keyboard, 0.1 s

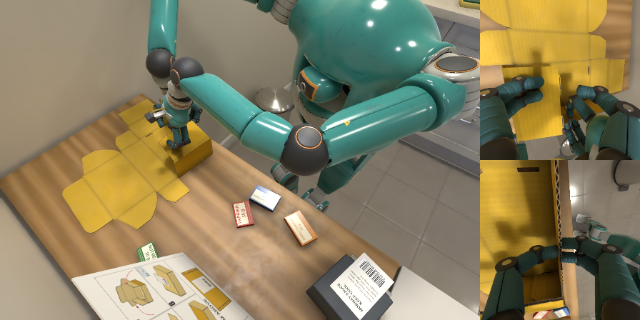R -162 609 594, 15 99 5, 70 -14 70, 0, tips 0 -9 128, 12 6 129, -12 6 130. L -206 550 500, -41 91 8, -58 -32 75, 45, tips 0 32 130, 12 -29 131, -12 -32 130. Base. Camera 655, 1 80 60, 100 -1 0

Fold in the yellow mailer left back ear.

L> x1 middle 0 2 1
